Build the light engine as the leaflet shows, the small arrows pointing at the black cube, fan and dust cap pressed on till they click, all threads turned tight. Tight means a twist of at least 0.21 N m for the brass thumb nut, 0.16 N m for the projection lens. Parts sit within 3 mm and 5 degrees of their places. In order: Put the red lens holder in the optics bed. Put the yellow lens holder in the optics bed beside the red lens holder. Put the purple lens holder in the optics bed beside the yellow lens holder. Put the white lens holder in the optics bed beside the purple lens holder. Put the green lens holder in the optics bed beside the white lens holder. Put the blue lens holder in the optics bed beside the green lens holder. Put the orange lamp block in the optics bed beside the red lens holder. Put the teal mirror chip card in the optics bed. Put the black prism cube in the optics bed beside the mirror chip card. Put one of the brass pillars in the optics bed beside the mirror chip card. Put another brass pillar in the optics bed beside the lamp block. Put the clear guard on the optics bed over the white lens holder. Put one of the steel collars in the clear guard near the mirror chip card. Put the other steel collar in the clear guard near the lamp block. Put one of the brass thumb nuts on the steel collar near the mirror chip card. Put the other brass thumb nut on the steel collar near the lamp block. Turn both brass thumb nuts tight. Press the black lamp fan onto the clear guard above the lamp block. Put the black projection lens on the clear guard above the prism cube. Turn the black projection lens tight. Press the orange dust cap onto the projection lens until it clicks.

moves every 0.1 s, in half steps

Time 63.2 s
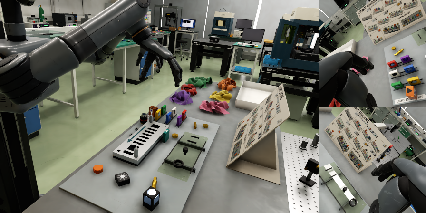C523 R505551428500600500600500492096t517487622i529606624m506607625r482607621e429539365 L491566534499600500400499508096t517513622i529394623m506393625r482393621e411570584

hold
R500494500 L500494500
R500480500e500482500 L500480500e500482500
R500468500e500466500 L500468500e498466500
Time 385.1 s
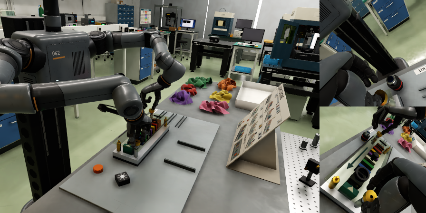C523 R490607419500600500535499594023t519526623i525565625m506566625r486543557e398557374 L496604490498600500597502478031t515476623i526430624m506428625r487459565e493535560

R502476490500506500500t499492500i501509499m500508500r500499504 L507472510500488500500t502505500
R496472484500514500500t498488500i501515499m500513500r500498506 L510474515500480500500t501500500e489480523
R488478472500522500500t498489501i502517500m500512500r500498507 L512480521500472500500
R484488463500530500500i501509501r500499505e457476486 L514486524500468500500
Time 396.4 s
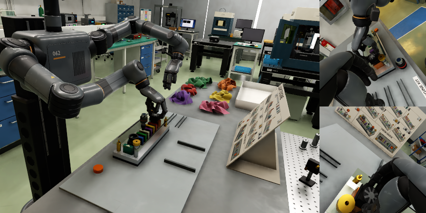C523 R504608478501600502592500462034t517524623i526574624m506574624r486543556e434568407 L518588522499600500528500596038t517481623i526426624m506426625r487460567e461523598

Rt501516496i499492499m500492498 L497490499
Rt500499500i500499500m500499500 L498484501
Ri500501500m500501500 L500486500
Rt500499500i500501500m500501500 L501494497
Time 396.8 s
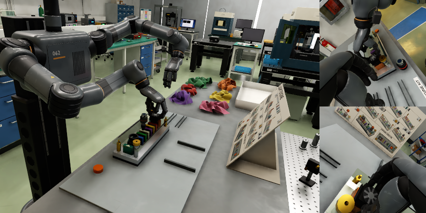C523 R504608478502600502592499462037t518521623i526575625m506575625r486543556e434568407 L518586522499600500528500596038t517481623i526426624m506426625r487460567e461523598

R498490501t500499500i500502500m500502500 L501508497
R498482501i500501500m500501500e502488495 L501516497
R499476503500494500500t500492500i501506500m500506500r500499502e504482494 L500514500
R498474505500486500500t499493500i500504500m500504500r500498506
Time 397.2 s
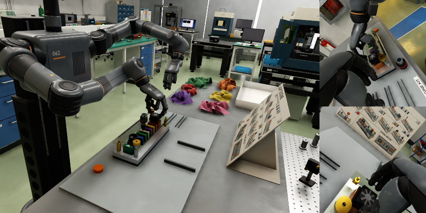C523 R504604478502600502594499465045t518517623i527579625m506579625r486542557e435566406 L518588521499600500528500596038t517481623i526426624m506426625r487460567e462523598

R494478510500476500500i500502500m500502500r500498507
R490488512500470500500r500498507
R489496514500466500500r500499505
R489498514500462500500
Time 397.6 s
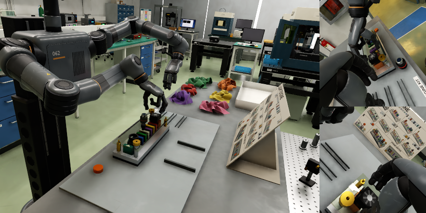C523 R502601481501600502599499483049t517514623i527580625m506580625r487540565e433565403 L518588521499600500528500596038t517481623i526426624m506426625r487460567e462523598

R490500516498462501500r500500502
R490500516498462501500
R490498516500462500500
R489498514501462502500e493488486
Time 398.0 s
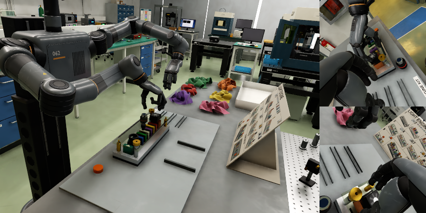C523 R500601484500600501599499516049t517514623i527580625m506580625r487540567e431564400 L518588522499600500528500596038t517481623i526426624m506426625r487460567e462523598

R489500514501462502500
R490500516500464500500
R490500516500464500500
R490500516500462500500
